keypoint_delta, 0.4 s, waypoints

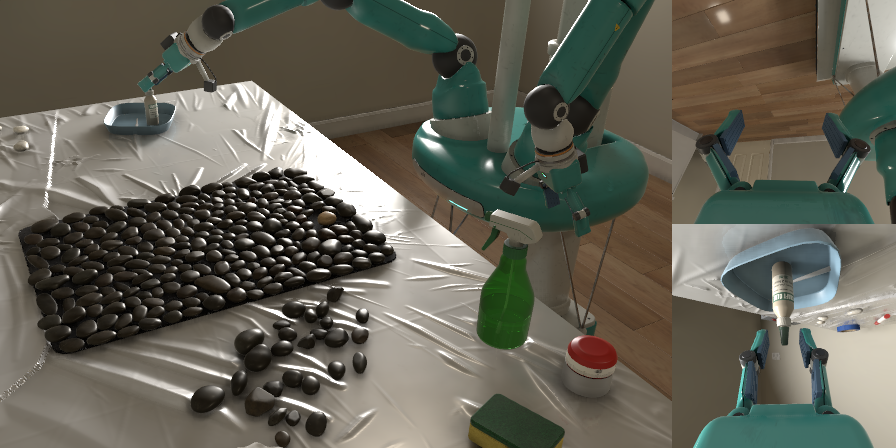R -415 545 1611, -73 64 22, -29 0 -96, 40. L 428 631 1142, 33 94 8, -23 0 97, 96. Camera 1404, 1 49 87, 100 -2 0

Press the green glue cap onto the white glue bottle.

R543465488 L500500500
